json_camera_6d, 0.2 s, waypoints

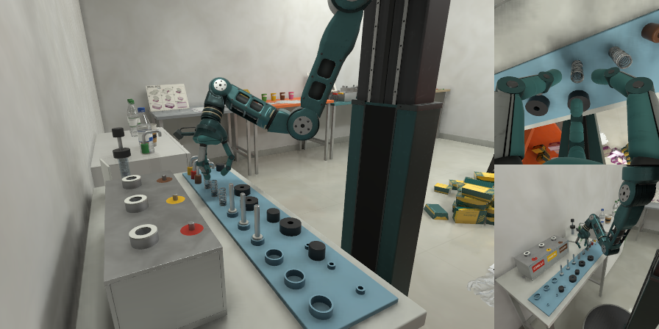R -103 22 861, 3 95 31, 42 -30 86, 45, tips 0 -31 152, 27 15 152, -27 15 152. Base. Camera 376, -4 -95 -31
{"arm": {"position": [-0.103, 0.022, 0.861], "rotation": [-0.906, -0.101, 0.410, 0.421, -0.295, 0.858], "gripper": 0.045, "thumb": [0.000, -0.031, 0.152], "index": [0.027, 0.015, 0.152], "middle": [-0.027, 0.015, 0.152]}, "base": [0.000, 0.000, 0.000]}

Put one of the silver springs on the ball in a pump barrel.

{"arm": {"position": [-0.103, 0.023, 0.862], "rotation": [-0.906, -0.099, 0.412, 0.422, -0.299, 0.856], "gripper": 0.045, "thumb": [0.000, -0.030, 0.152], "index": [0.026, 0.015, 0.152], "middle": [-0.026, 0.015, 0.152]}, "base": [0.000, 0.000, 0.000]}
